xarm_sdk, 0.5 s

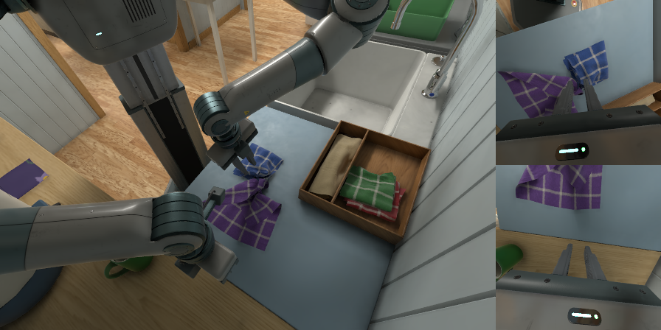R 617 -110 100, 0 1 -100, 92 39 0, 30. L 413 105 81, -7 23 -97, -20 95 24, 26. Base. Camera 802 -78 669, -54 25 -81, 55 83 -11
right.set_servo_cartesian([616.5, -110.0, 100.0, -179.9, -0.4, 112.8])
right.set_gripper_position(200)
left.set_servo_cartesian([413.2, 104.7, 81.5, 165.9, -0.8, -167.8])
left.set_gripper_position(171)
base.move(0.0, 0.0, 0.0)

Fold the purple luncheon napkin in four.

right.set_servo_cartesian([616.4, -109.2, 100.2, -180.0, -0.3, 112.8])
left.set_servo_cartesian([417.5, 111.6, 91.0, 179.8, 0.3, -174.2])
left.set_gripper_position(197)
